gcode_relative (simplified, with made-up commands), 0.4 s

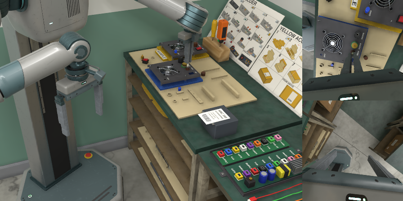R 467 -232 300, 0 0 -100, 0 -100 0, 128. L 283 620 104, 0 0 -100, 11 99 0, 8. Base. Camera 1230 -819 1027, -52 64 -57, 77 64 1

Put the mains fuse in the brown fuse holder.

T2 G91 G1 X0.5 Y0.1 Z-8.4 A0.0 B0.0 C0.0 S5.7
